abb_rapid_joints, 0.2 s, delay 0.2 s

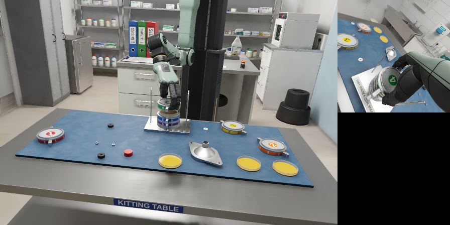R joints -10 -3 117 27 -87 -42, 467 177 133, 1 1 -100, 53 85 1, 92, tips 19 0 149, 31 111 150, 8 112 150, -14 52 67. Torso joints 798. Base. Camera 1317 778 510, -75 -53 -38, -59 81 4
MoveAbsJ [-10.3,-3.1,117.5,26.6,-87.3,-42.2], vmax, fine, tool0;
g_MoveTo 92.5;
Set_thumb [18.9,-0.1,148.8];
Set_index [30.8,111.1,150.1];
Set_middle [7.6,111.7,149.8];
Set_ring [-13.5,52.1,67.1];
Set_torso [798.4];
Set_base [0.0,0.0,0.0];

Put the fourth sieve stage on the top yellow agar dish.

MoveAbsJ [-10.0,-3.0,116.3,27.3,-87.5,-44.0], vmax, fine, tool0;
g_MoveTo 77.8;
Set_thumb [19.5,23.8,149.0];
Set_index [29.7,98.7,151.0];
Set_middle [7.7,100.3,148.9];
Set_ring [-13.5,52.2,67.1];
Set_base [-0.1,0.0,0.0];
